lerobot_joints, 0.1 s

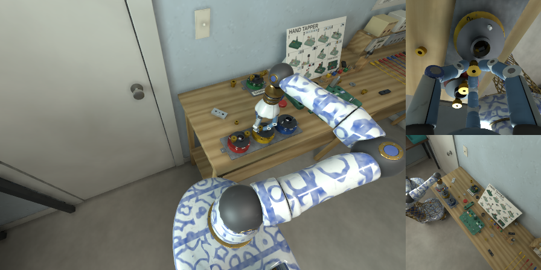R joints 102 74 98 113 -70 94 -158, 338 -278 86, -6 2 -100, -99 15 6, 18, tips 0 -16 147, 15 9 146, -16 8 147. Torso joints 522. Base. Head -22 55. Camera 7 124 676, 53 -21 -82, -37 -93 0
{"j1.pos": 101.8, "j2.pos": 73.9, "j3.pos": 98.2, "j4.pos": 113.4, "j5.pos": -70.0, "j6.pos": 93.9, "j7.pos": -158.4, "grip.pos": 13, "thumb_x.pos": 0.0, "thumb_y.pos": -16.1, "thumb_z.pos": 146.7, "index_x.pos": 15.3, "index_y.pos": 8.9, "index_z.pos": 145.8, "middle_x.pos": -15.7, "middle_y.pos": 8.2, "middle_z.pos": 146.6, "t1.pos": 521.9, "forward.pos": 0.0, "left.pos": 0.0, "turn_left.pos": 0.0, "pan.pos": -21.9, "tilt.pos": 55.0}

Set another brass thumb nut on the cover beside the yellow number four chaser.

{"j1.pos": 101.8, "j2.pos": 74.0, "j3.pos": 98.0, "j4.pos": 113.5, "j5.pos": -70.2, "j6.pos": 93.7, "j7.pos": -158.4, "grip.pos": 2, "thumb_x.pos": 0.0, "thumb_y.pos": -0.6, "thumb_z.pos": 139.3, "index_x.pos": -1.6, "index_y.pos": -1.3, "index_z.pos": 135.8, "middle_x.pos": 3.8, "middle_y.pos": -3.5, "middle_z.pos": 135.4, "t1.pos": 522.0, "forward.pos": -0.2, "left.pos": 0.0, "turn_left.pos": 0.0, "pan.pos": -21.9, "tilt.pos": 55.0}
